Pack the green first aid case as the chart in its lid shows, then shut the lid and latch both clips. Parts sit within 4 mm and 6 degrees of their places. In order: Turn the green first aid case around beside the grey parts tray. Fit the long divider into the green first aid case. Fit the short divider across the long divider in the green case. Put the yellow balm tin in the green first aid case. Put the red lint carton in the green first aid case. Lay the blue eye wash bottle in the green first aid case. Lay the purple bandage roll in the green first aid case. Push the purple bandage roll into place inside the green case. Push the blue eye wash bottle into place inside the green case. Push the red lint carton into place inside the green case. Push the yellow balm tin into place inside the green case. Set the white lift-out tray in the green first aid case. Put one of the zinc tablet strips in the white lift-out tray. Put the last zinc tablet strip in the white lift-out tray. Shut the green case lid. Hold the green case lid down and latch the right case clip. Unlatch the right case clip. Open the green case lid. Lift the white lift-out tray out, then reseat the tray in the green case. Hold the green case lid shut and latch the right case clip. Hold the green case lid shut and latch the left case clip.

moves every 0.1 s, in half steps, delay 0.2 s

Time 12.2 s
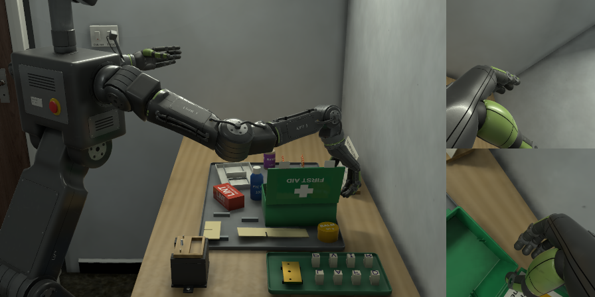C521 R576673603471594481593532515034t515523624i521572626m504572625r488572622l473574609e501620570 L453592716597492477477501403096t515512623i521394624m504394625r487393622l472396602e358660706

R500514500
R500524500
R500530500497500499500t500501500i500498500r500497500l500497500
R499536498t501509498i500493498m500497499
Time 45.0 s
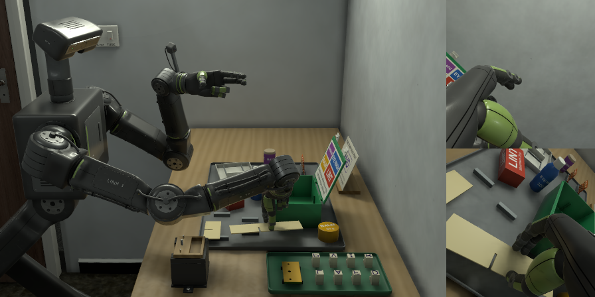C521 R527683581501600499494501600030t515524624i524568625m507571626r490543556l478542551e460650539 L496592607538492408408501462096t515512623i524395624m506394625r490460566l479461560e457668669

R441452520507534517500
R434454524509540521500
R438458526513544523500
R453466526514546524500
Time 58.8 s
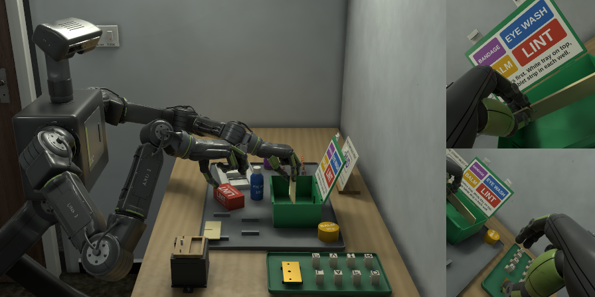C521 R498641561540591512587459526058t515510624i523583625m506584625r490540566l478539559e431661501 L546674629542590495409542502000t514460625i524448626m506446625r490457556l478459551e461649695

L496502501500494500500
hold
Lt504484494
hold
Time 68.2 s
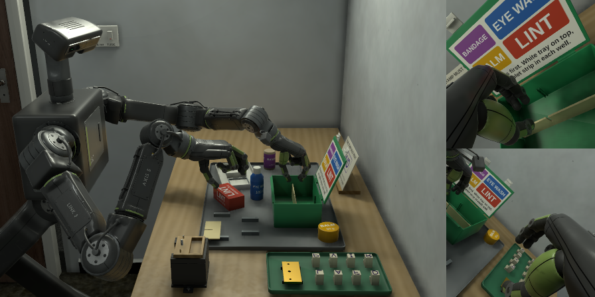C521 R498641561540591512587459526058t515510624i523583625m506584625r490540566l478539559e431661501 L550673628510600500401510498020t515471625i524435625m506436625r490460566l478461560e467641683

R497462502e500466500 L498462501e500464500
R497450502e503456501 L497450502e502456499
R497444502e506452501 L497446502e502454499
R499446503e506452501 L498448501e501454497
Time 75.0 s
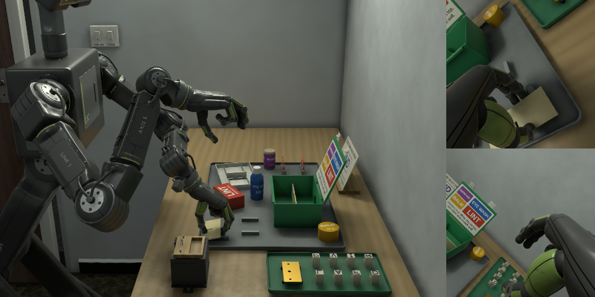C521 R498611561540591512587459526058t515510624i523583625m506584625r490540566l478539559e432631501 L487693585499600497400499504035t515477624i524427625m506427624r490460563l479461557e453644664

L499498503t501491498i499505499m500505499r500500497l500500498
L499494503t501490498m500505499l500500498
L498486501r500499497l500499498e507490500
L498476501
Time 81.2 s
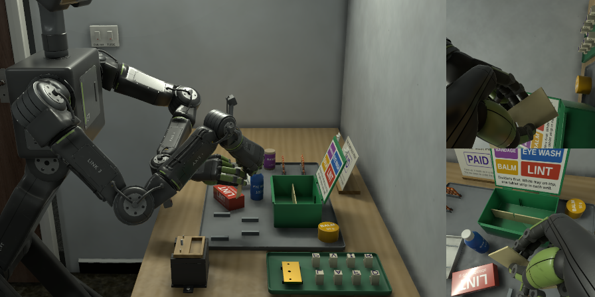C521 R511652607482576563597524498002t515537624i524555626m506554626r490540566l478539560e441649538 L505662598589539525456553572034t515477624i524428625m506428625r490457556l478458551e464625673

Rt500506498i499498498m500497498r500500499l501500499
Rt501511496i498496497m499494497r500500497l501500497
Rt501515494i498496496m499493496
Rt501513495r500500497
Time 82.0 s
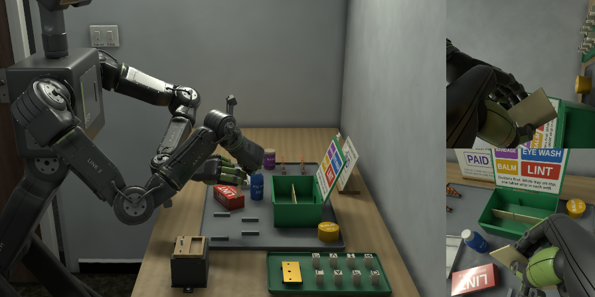C521 R511652607482576563597524498000t515540624i523553625m507553626r490540561l479539555e441649538 L505662598589539525456553572034t514478624i523429626m506428625r490457556l478458551e464625673

Lt500505500i500494500m500495500
Rt501513496r500501497l500500498 Lt501512500i500489500m500490500r500501502l501502504
Lm500491500r500502506l500501503
Lt501507500m500494500r500501504l501502506
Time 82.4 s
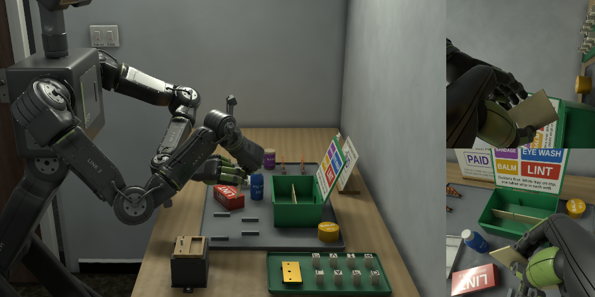C521 R511652607482576563597524498000t515539624i523553625m507553625r491540559l479540553e441649538 L505662598589539525456553572045t514483624i524422626m506423625r490457557l478459551e464625673

Rt501513495r499501499l500501499 Lm500496500
Lr500500502l500500503
Ll500500502
Rr500502499l500501499 Lm500497500r500500502l500500502
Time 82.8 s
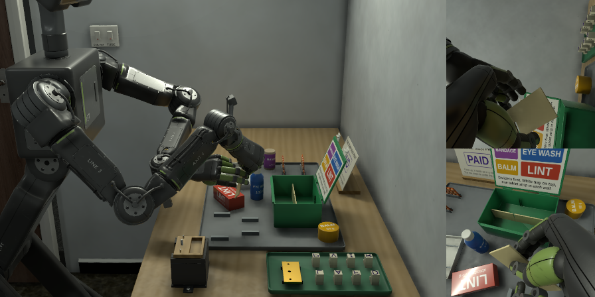C521 R511652607482576562597524498000t515539624i523553625m507553625r490541557l479540552e441649538 L505662598589539525456553572058t515490624i524417625m506418625r490459562l478460557e464625673

Lr500500502
L496496498r500500502
L491494497r500500502l501500501e495512503
L474486493m500498501e489524505
L460482493r500501501e490522499
L460482493m500501500r500501501e489522498
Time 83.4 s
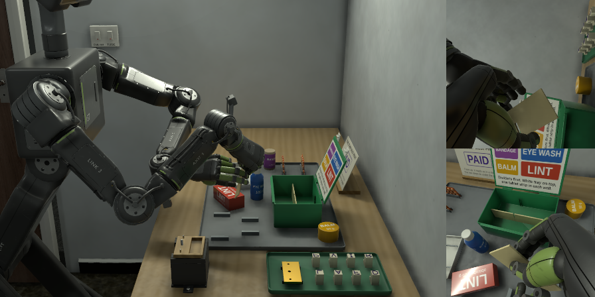C521 R511652607482576562597525498000t515539624i523553625m507552625r490543556l478541551e441649538 L504661597589539525456553572059t515490624i524417625m506415625r490459565l479461559e463627673

L468486492e486526500
L482490495e491518501
Lm500501500
hold
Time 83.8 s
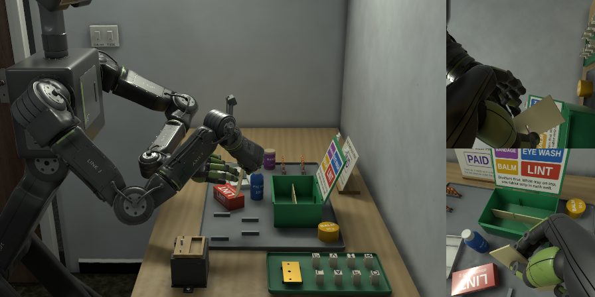C521 R510652607482576563597524498000t515539624i523553625m507552625r490543556l478541551e441649538 L497658595589539525456553572059t515490624i524417625m506416625r490460566l479461560e461632673

L498498501
B500501501
B501505508
R497498502i499495498m499492496 B503513523
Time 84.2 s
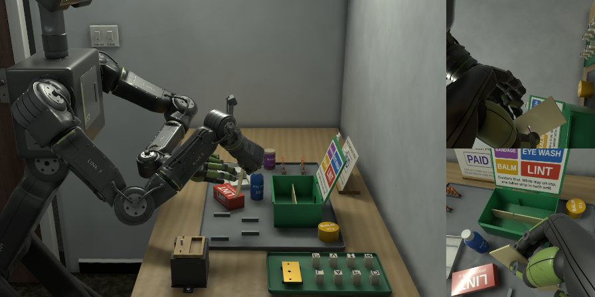C521 R511652607482576563597525498000t515539624i523553625m507552625r490543556l478541551e441649538 L497658595589539525456553572058t515490624i524417625m506416625r490460566l479461560e461632673

R499498506499500498500 B504523539
B505531553
B506538563
B507541568
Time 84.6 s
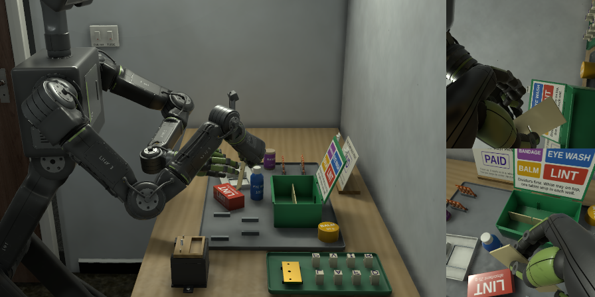C521 R512652629476576561597524508000t516540624i524553625m507552625r490543556l478541551e450649554 L499658616585539534449553567058t515490624i524417625m506416625r490460566l479461560e455632690

B507542569
B506539567
B505535561
B505529550
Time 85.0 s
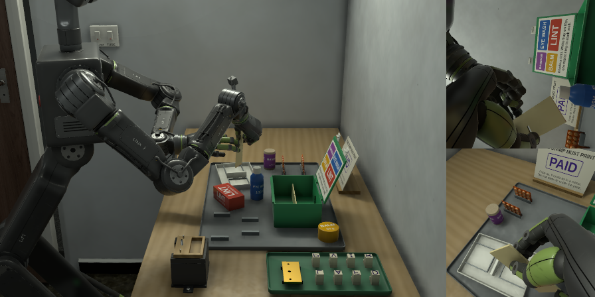C521 R508652675464576554593524528000t516540624i524553625m507552625r490543556l478541551e463649587 L499658659577539551436553555058t515490624i524417625m506417625r490460566l479461560e441632722

B504521536
B502512521
hold
L500498493502500499500
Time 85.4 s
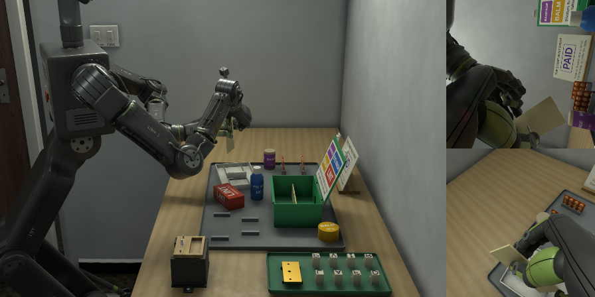C521 R501652700458577549589524538000t516540624i524553625m507552625r490543556l478541551e467649606 L494658683570539559430554547058t515490624i524417625m506417625r490460566l479461560e429632738

R498498494
L498498501
hold
hold
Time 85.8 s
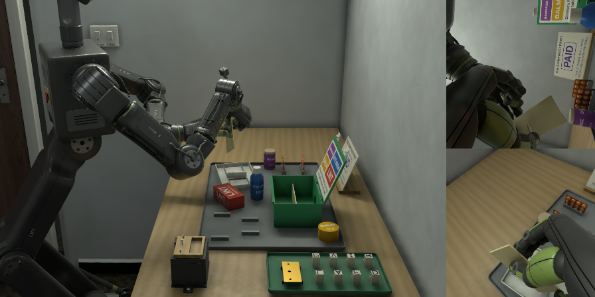C521 R502652697458576550589524538000t516540624i524553625m507552625r490543556l478541551e467650606 L494658681571538560430553548058t515490624i524417625m506417625r490460566l479461560e429632737

hold
hold
hold
R509496489499498496500i499496498
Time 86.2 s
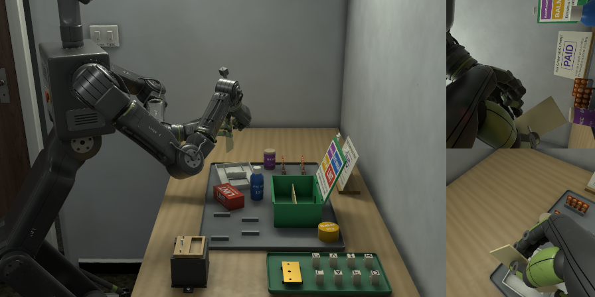C521 R502652698458576550589524538000t516540624i524553625m507552625r490543556l478541551e467650606 L494658682570538560430554548058t515490624i524417625m506417625r490460566l479461560e429632738

R523492480499494491500
R542488465498490487500
R556484454500488481500
R566482444499486477500
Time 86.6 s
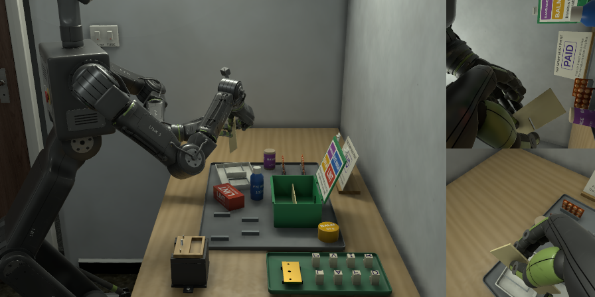C521 R507651694461579547589519542000t516540624i524554625m507552625r490543556l478541551e469648603 L494658682570538560430554548058t515490624i524417625m506417625r490460566l479461560e429632738

R569482440498484475500
R562488438497484473500
R551494433496482469500
R539504424496478464500
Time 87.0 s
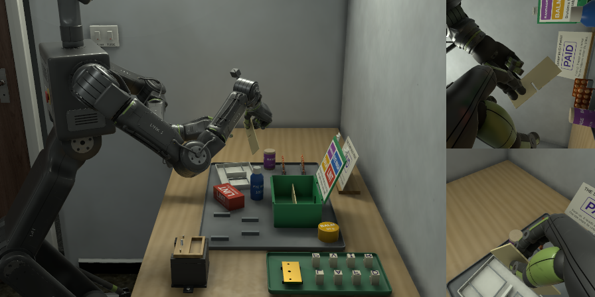C521 R522649682471586542586504552000t516540624i524554625m507552625r490543556l478541551e473643595 L494658682570538560430554548058t515490624i524417625m506417625r490460566l479461560e429632738

R527514417496476462500
R519520413496476462500
R515522411495474460500
R515524411495474460500
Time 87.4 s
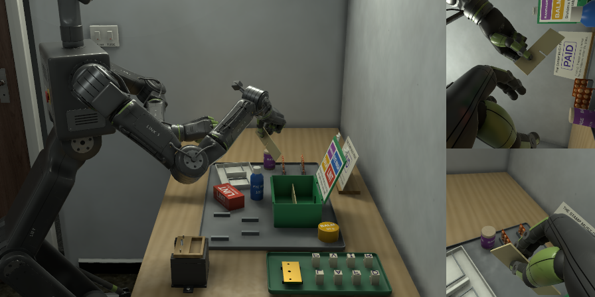C521 R530652664489592537574483565000t516540624i524554625m507552625r490543556l478541551e470643580 L494658681571538560430554548058t515490624i524417625m506417625r490460566l479461560e429632738

R515524414495474460500
R515524414495474460500
R516524412495474460500
R514522416495474460500
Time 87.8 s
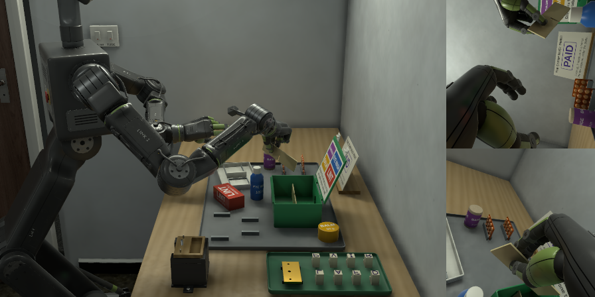C521 R535658644510594534552466579000t516540624i524554625m507552625r490543556l478541551e462643565 L494658681570538560430554548058t515490624i524417625m506417625r490460566l479461560e429632738

R513520422496476464500
R509516441497482473500
R506512462497488481500
R502504482
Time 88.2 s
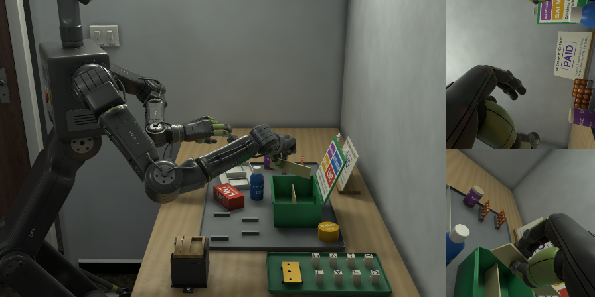C521 R540663628527590535529458586000t516540624i524554625m507552625r490543556l478541551e456643557 L494658681570538560430554548058t515490624i524417625m506417625r490460566l479461560e429632738

hold
Rt499513495i499495499m499492496
R497498502
R497498502499500498500
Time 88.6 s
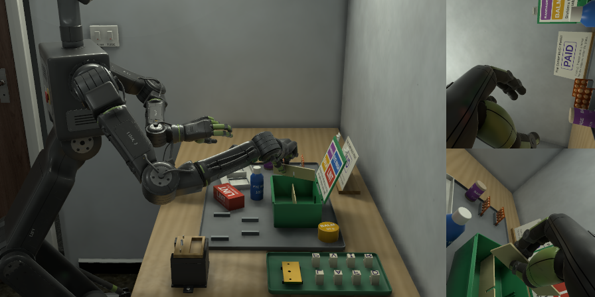C521 R541664625530589535525458587000t516540624i524554625m507552625r490543556l478541551e455643556 L494658682570538560430554548058t515490624i524417625m506417625r490460566l479461560e429632738

hold
R497500502499498498500
R499506503499496498500
R501516504498494497500
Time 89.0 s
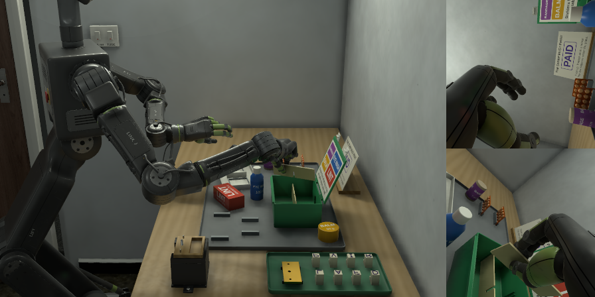C521 R541664625531589534524458587000t516540624i524554626m507552625r490543556l478541551e455643556 L494658682570538560430554548058t515490624i524417625m506417625r490460566l479461560e429632738

R502524503498492494500
R502528503498492494500
R499528503
R498526501499494498500
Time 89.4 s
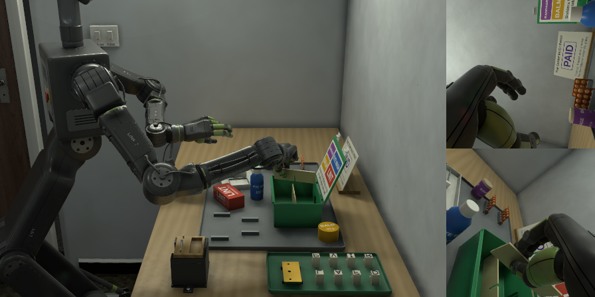C521 R541669626532588535518458589000t516540624i524554626m507552625r490543556l478541551e456645559 L494658682570538560430554548058t515490624i524417625m506417625r490460566l479461560e429632738

R498522497499490498500
R499514496499484498500
R500510493500480500500
R502506492500478500500
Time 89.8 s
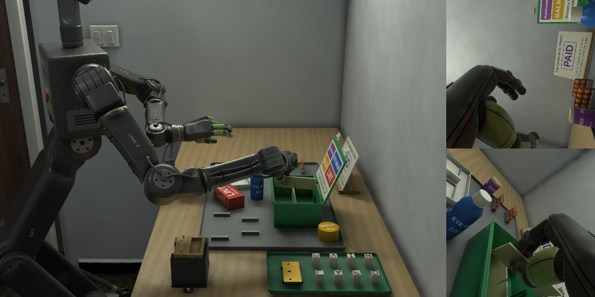C521 R542675626530588537511459590000t516540624i524554626m507552625r490543556l478541551e457646562 L494658681570538560430554548058t515490624i524417625m506417625r490460566l479461560e429632738

R500506493500476500500
R499506496498478501500
R501504497498484501500
R499500498500490500500
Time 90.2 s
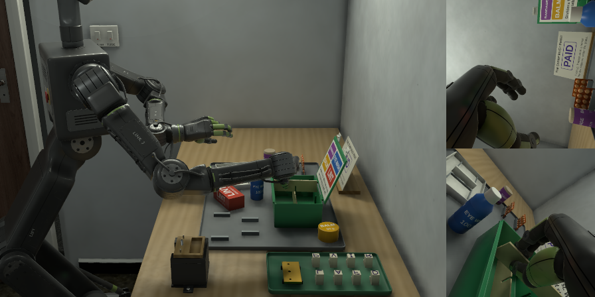C521 R542677624523588541496459591000t516540624i524554626m507552625r490543556l478541551e463643566 L494658681570538560430554548058t515490624i524417625m506417625r490460566l479461560e429632738

hold
R497498499
hold
hold
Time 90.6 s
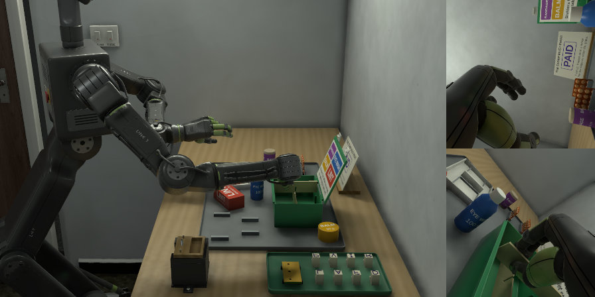C521 R542677624521588542492459591000t516540624i524554626m507552625r490543556l478541551e464642567 L494658681570538560430554548058t515490624i524417625m506417625r490460566l479461560e429632738

R498496501500498500500
R499496503502498503500
R501498504503496505500
R499498503502496503500
hold
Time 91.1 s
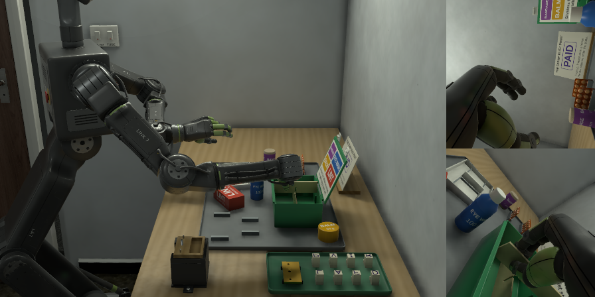C521 R542677624519588543491458590000t516540624i524554626m507552625r490543556l478541551e466642569 L494658681570538560430554548058t515490624i524417625m506417625r490460566l479461560e429632738

hold
R497498502
R497502502500498500500
R497506502503498501500
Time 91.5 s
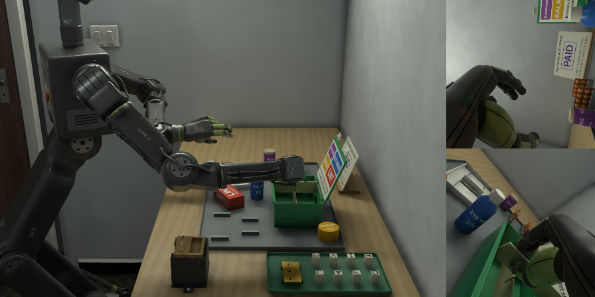C521 R542677624517588544490457590000t516540624i524554626m507552625r490543556l478541551e467641569 L494658682570538560430554548058t515490624i524417625m506417625r490460566l479461560e429632738

R498506501
R498506501502498499500
hold
R497500502i499494497
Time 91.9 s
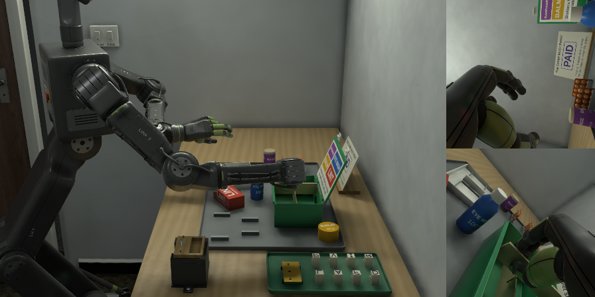C521 R542679624516587546489456589000t516540624i524554626m507552625r490543556l478541551e467642571 L494658682570538560430554548058t515490624i524417625m506417625r490460566l479461560e429632738

hold
R496500501
R497500499
R498500497
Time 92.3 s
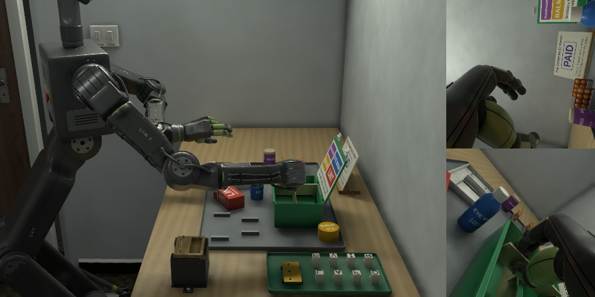C521 R542680624516587546489455589000t516540624i524554625m507552625r490543556l478541551e467642571 L494658682570538560430554548058t515490624i524417625m506417625r490460566l479461560e429632738

hold
R496500498
R496500498
R496500498498500501500
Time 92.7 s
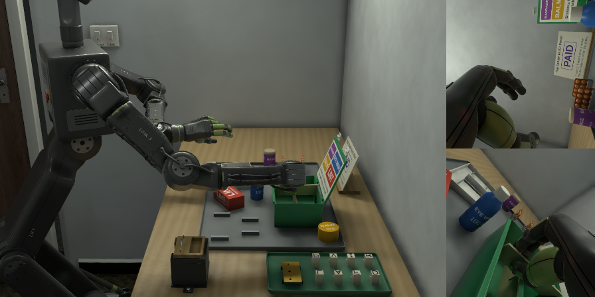C521 R542680624516587546489455589000t516540624i524554625m507552625r490543556l478541551e467642571 L494658682570538560430554548058t515490624i524417625m506417625r490460566l479461560e429632738

R498498504488500500500
R497496509478500503500
R497496514473500503500
R498498516475500502500
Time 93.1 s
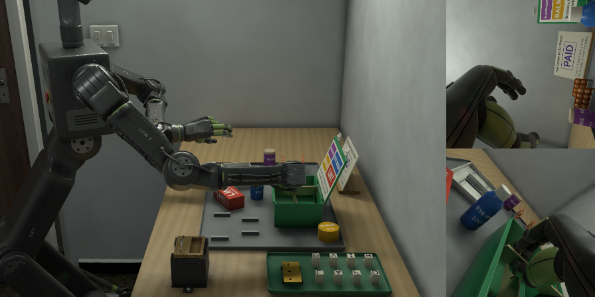C521 R542681624516590541489460591000t516540624i524554625m507552625r490543556l478541551e468641571 L494658681570538560430554548058t515490624i524417625m506417625r490460566l479461560e429632738

R497500514475500502500
R499500513477500501500
R498500511479500502500
R498500511482500502500
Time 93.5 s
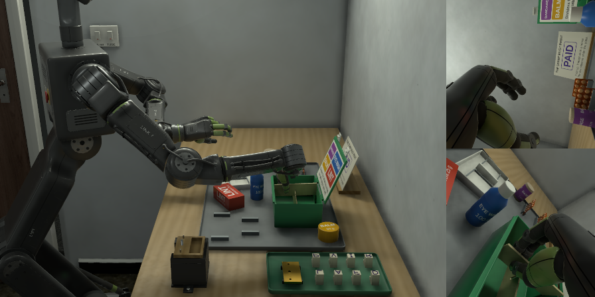C521 R542680626515596524489478597000t515540624i524554625m507552625r490543556l478541551e470638571 L494658682570538560430554548058t515490624i524417625m506417625r490460566l479461560e429632738

R498500508488500500500
hold
hold
R498500504
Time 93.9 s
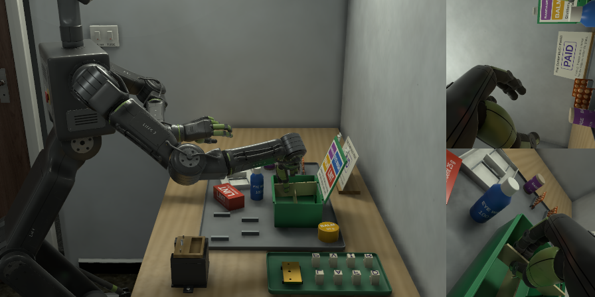C521 R543681627515598513490489599000t515539624i524554625m507552625r490543556l478541551e471637572 L494658682570538560430554548058t515490624i524417625m506417625r490460566l479461560e429632738

hold
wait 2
R497496502499500503500
R498494504498500504500
R499494503495502503500
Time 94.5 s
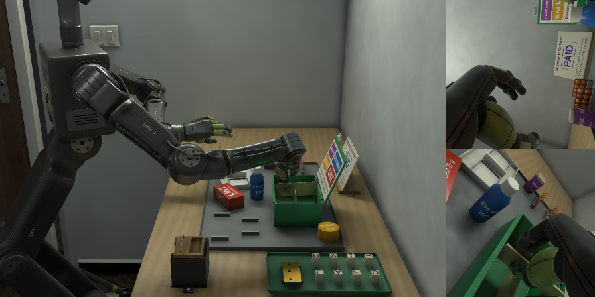C521 R542681627514598513490489599000t515539624i524554625m507552625r490543556l478541551e471637572 L494658681570538560430554548058t515490624i524417625m506417625r490460566l479461560e429632738

R498494501494504502500
R498492501496506501500
R498494501497504502500
hold
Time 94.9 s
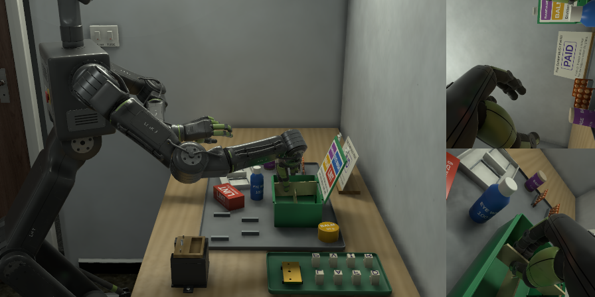C521 R543680627513599509492492599000t515539624i524554625m507552625r490543556l478541551e472636573 L494658682570538560430554548058t515490624i524417625m506417625r490460566l479461560e429632738

Rt499514495i499495499m499493497
hold
hold
R497498499500502500500
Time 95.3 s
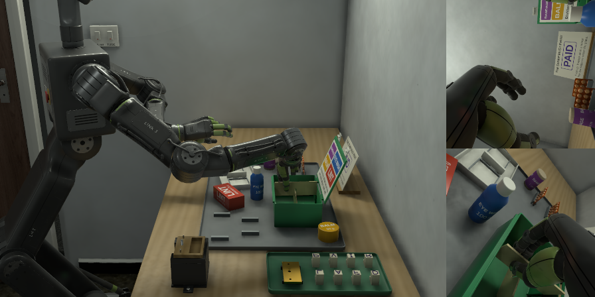C521 R543680627512599508493493599000t515540624i524554626m507552625r490543556l478541551e472636573 L494658682570538560430554548058t515490624i524417625m506417625r490460566l479461560e429632738

R497498499500504500500
R497498499500506500500
hold
R497498499500504500500
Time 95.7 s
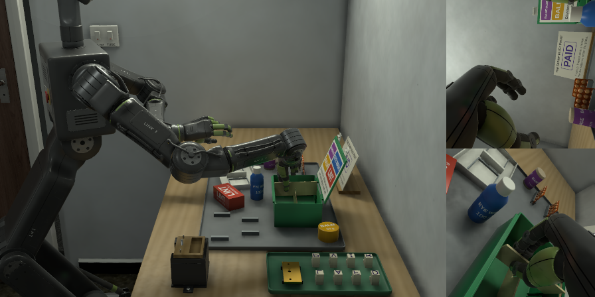C521 R543680627512599508496493600000t515540624i524554626m507552625r490543556l478541551e472637572 L494658682570538560430554548058t515490624i524417625m506417625r490460566l479461560e429632738

hold
R498498501498502501500
R498500501
R498502501498498501500
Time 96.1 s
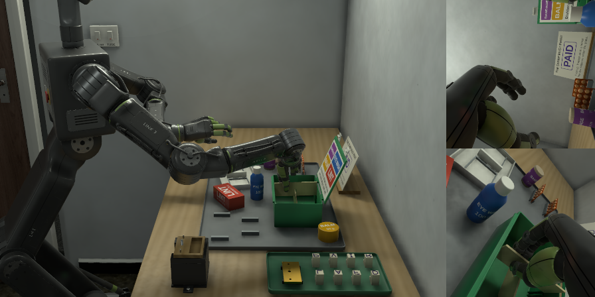C521 R543680627512599507498493600000t515540624i524554626m507552625r490543556l478541551e472637572 L494658681570538560430554548058t515490624i524417625m506417625r490460566l479461560e429632738

R498504501497498502500
R499504503
R499506503497500502500
hold
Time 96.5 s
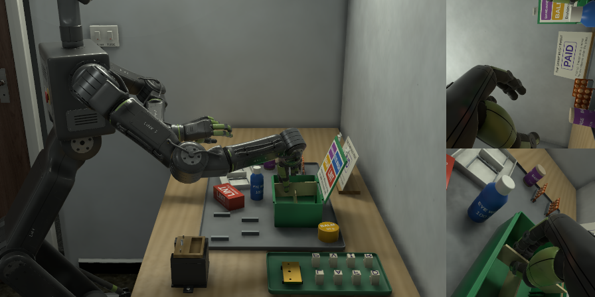C521 R543681627511599506497494600000t515540624i524553626m507552625r490543556l478541551e472636573 L494658682570538560430554548058t515490624i524417625m506417625r490460566l479461560e429632738

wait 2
R498502501
R498502501499500503500
R498500501
hold
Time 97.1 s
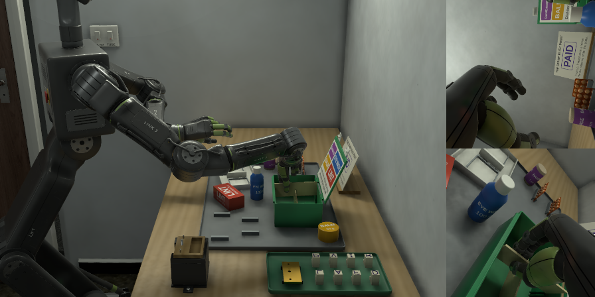C521 R543681627510599505497495600000t515540624i524553626m507552625r490543556l478541551e473636574 L494658681570538560430554548058t515490624i524417625m506417625r490460566l479461560e429632738

R498498501
R498498501501500502500
hold
hold
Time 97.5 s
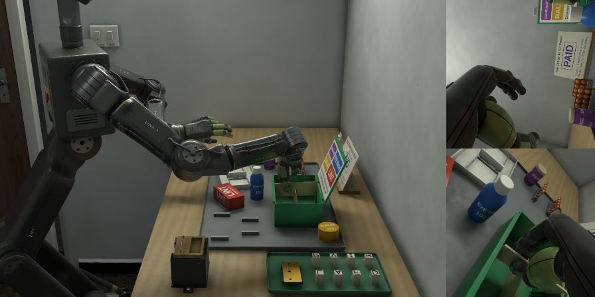C521 R543680627508599505497495600000t515539624i524553626m507552625r490543556l478541551e473636574 L494658681570538560430554548058t515490624i524417625m506417625r490460566l479461560e429632738

R498496501498500501500t500514494
R498496501499500503500
R498494501501500504500
R498492501501500504500
